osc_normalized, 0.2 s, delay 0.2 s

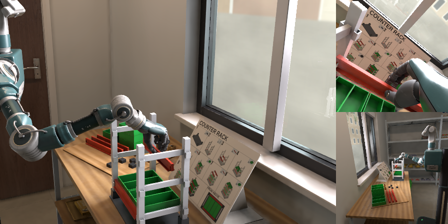R 624 -419 245, 15 4 -99, 97 18 15, 5, tips 15 36 124, 24 56 125, 6 57 125, -10 43 56, -22 42 51. Base. Camera 394 -1628 776, 21 93 -30, 98 -21 2

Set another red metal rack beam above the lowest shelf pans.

[0.005, 0.001, -0.010, 0.000, 0.000, 0.000, 1.00, 0.000, 0.000, 0.000, 0.000, 0.000, 0.000, 0.000, 0.000, 0.000, 0.000, 0.000, 0.000, 0.000, 0.000, 0.000, 0.000, 0.000, 0.000]
